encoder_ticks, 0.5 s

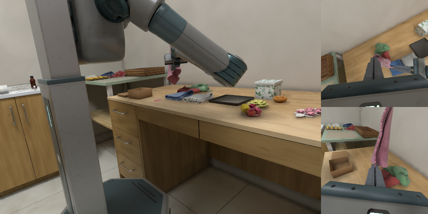R joints 42 32 -63 130 27 -52 30, 541 68 912, 50 76 -41, 84 -55 0, 3. L joints 101 37 -74 129 74 -101 70, 578 136 1126, 59 -3 -81, -26 -95 -16, 3. Torso joints 667. Base. Camera -282 -832 962, 60 77 -23, 77 -63 -9
2529,2411,1329,3527,2356,1460,2391,3,3195,2468,1204,3520,2891,898,2847,3,667,0,0,2048

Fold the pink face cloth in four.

2527,2412,1331,3538,2351,1452,2394,3,3200,2468,1208,3531,2896,892,2858,3,667,-21,0,2048
